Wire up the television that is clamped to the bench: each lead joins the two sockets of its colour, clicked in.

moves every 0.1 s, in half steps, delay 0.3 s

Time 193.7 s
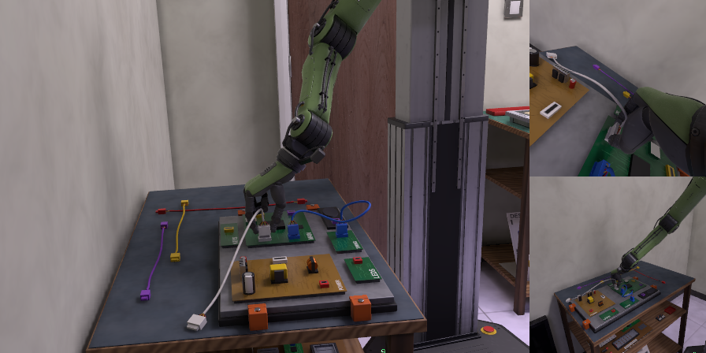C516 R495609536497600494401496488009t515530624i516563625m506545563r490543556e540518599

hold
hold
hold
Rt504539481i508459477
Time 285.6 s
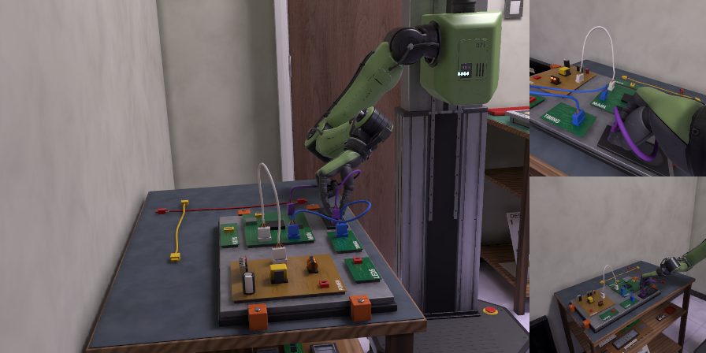C516 R535609558498592461401492487003t516534624i516559626m506545562r489543556e539590647

R496504496504492504500i502476489
R498506498502498500500
R500506500499508494500
R502506502497516490500
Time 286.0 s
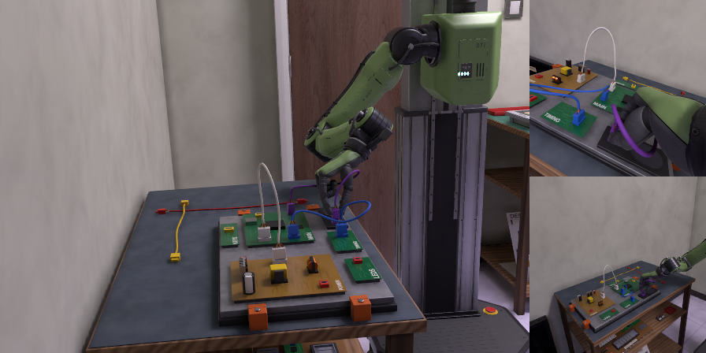C516 R535609557497593462402490483003t516534625i516559625m506545562r489543556e538590647

R500506504497520490500
R499508506499516492500
R497508506500506498500
R496508504502494504500
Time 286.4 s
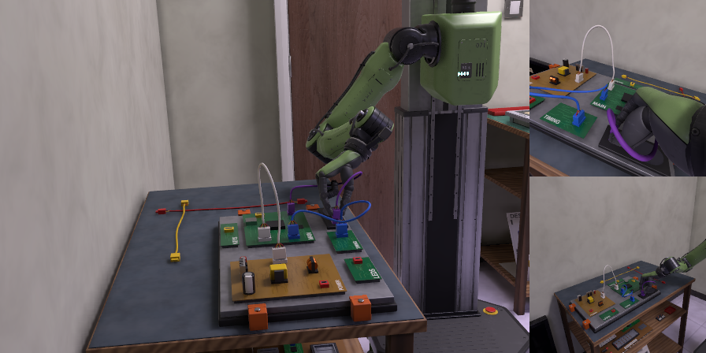C516 R535609557498592461400495492002t515534624i517559626m506545562r489543556e540591645

R494508501505484509500
R496508502505484509500
R498508500504488504500
R498508500502498500500
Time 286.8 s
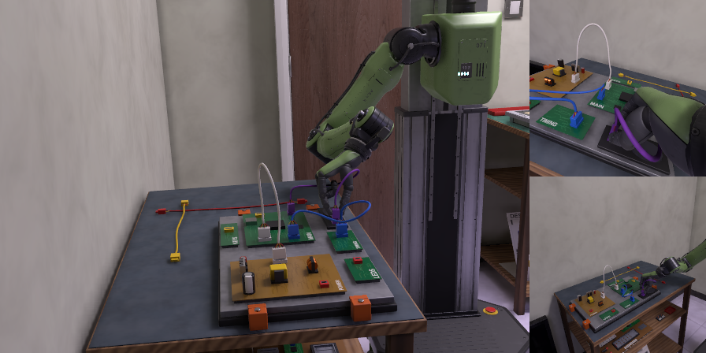C516 R535609558498592460401494492003t516534624i517559625m506545562r489543556e540591646

R498508500500506496500
R498510500501508494500
R498510500500506496500
hold
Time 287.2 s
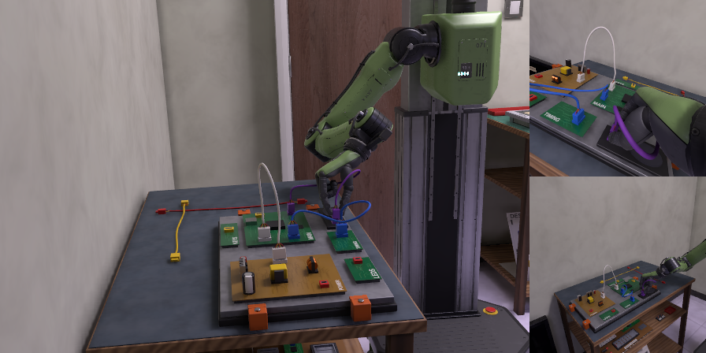C516 R535609558498592461401492487003t516534624i517559625m506545562r489543556e539590647

R498508502
hold
R498508502502498500500t503532486i505469485
R498510502502494502500t503533484i506468483
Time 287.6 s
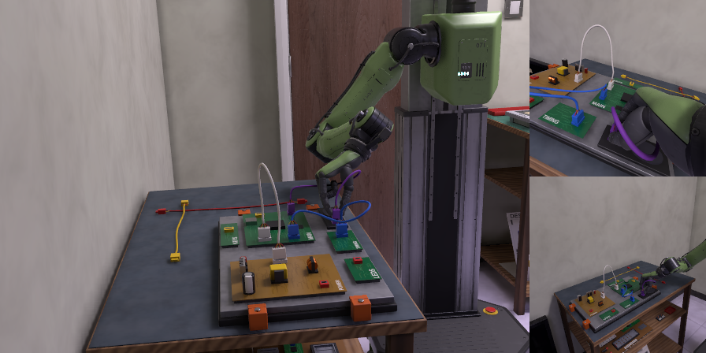C516 R535609558498592461401493489002t516534624i517559626m506545562r489543556e539591646

R496510502504492504500t503534484
R496512502504490504500
R496514502502496502500
R496514504500506496500
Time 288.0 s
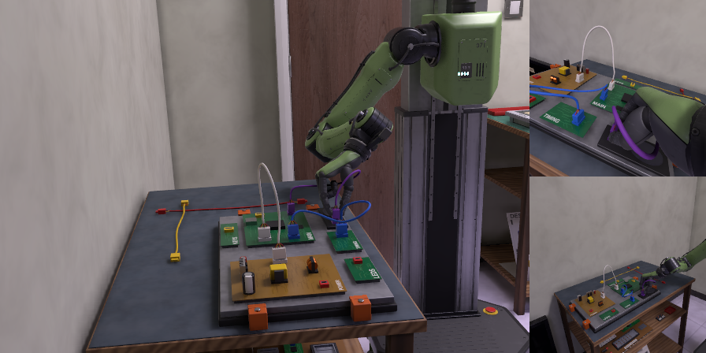C516 R535609558498592461401492486002t516535624i516559625m506545562r489543556e539590647

R498516502501516490500
R498518502501518488500
hold
R498516502502498500500
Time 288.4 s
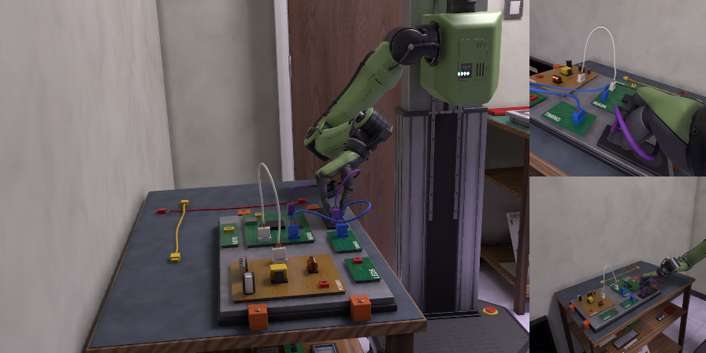C516 R535609558498592461401492486002t517535624i516559625m506545562r489543556e538590648

R496516502504492502500
R496516502504494502500
hold
hold
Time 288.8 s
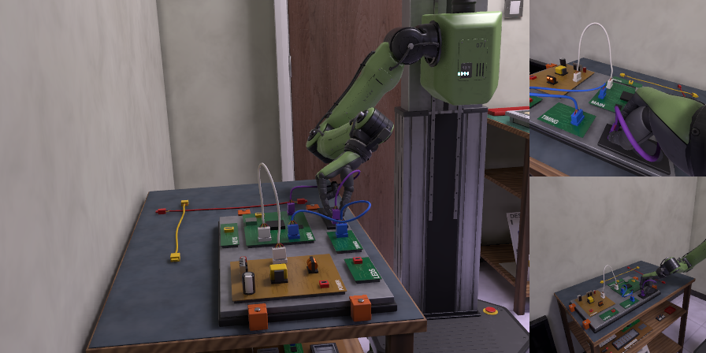C516 R536610558498592460401494489002t517535624i516559625m506545562r489543556e539591647

R496516502502498500500t503537481i508464480
R496516502504492502500i508463479
R494518501504490504500t503538480
R494518499504490504500
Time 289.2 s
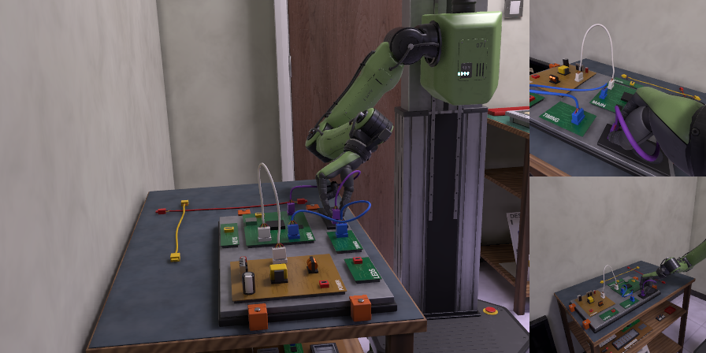C516 R536610558498592460401493487002t517535624i516559625m506545562r489543556e539591647

R494520499
R496522502502504496500
R496522502501512492500
R498518502501514492500
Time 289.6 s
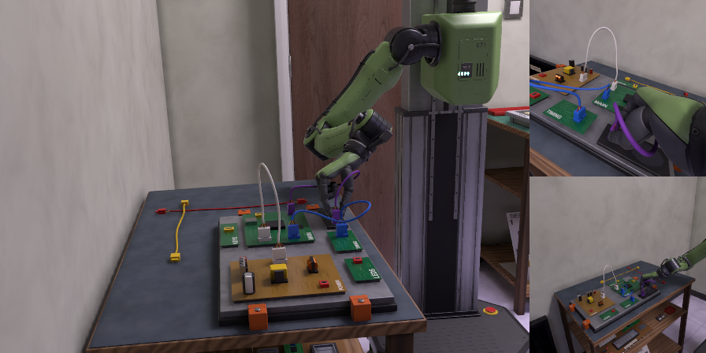C516 R536610558498592461402489481001t518536624i516559625m506545562r489543556e538590649

R496520502
R494520501504496500500
R494520501504492504500
R494520501504494502500
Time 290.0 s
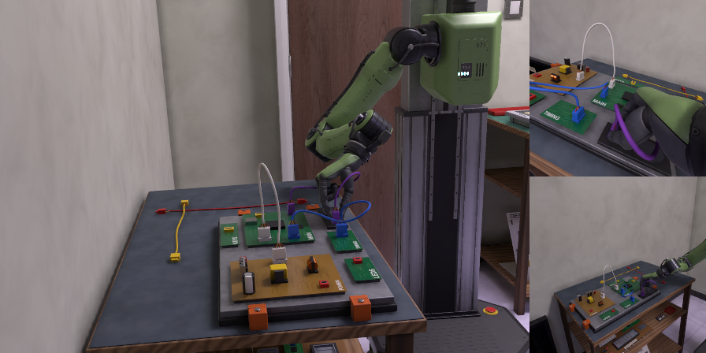C516 R536611558499592460401493487001t517537624i516560626m506545562r489543556e539591648

hold
hold
R496512500t502532484i507465482m500500501
R500506500502502498500t499515493i503482492m500500504r500498504
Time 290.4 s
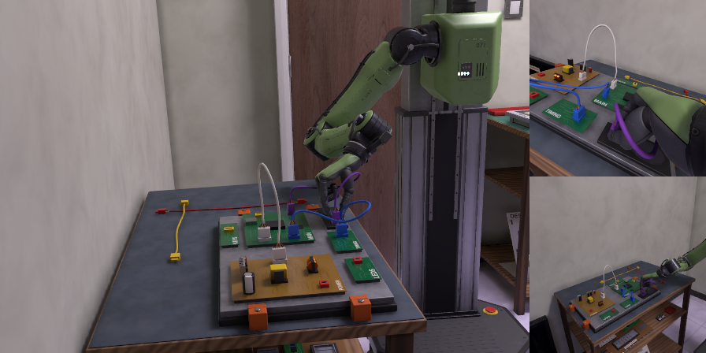C516 R536611558498592460402491483001t518537624i516560626m506545562r489543556e538590649

R500504500t497494500i500503499m500499509r501498507
R500502500t497486501i500510500m500499506r500500507
R500496502502500500500t497484501i500511500r500499506
R502486502502500502500t498489500m500500502
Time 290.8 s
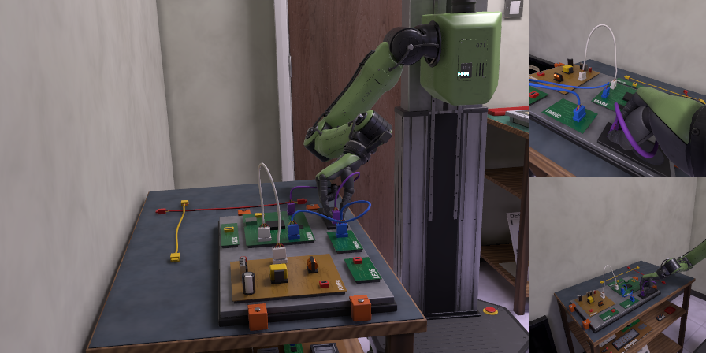C516 R536611558499592461402491484002t518535623i515562625m506544567r490541560e538590649

R501472506504502504500t500497500i500503500
R501458510507502507500i499500500m500500504
R502436514509502509500m500500502
R504418519507500513500i500499500m500500502
